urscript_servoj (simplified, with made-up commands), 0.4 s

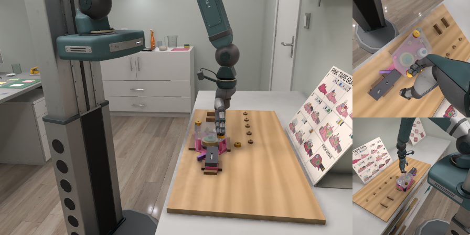R joints -6 58 103 20 -106, 515 9 114, 22 -56 -80, -29 74 -60, 49, tips 15 13 124, 23 77 125, 6 78 125. Torso joints 836. Base. Camera 771 -843 493, -41 84 -36, 90 43 -3
servoj([-0.1002, 1.0068, 1.7920, 0.3466, -1.8434])
rq_move(124)
set_thumb([0.015, 0.013, 0.124])
set_index([0.023, 0.077, 0.125])
set_middle([0.006, 0.078, 0.125])
set_torso([0.836])
set_base([0.000, 0.000, 0.0000])

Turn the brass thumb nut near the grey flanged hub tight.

servoj([-0.0602, 1.0284, 1.7470, 0.3686, -0.8916])
rq_move(106)
set_index([0.024, 0.085, 0.125])
set_middle([0.006, 0.084, 0.126])
set_base([0.000, 0.000, -0.0006])
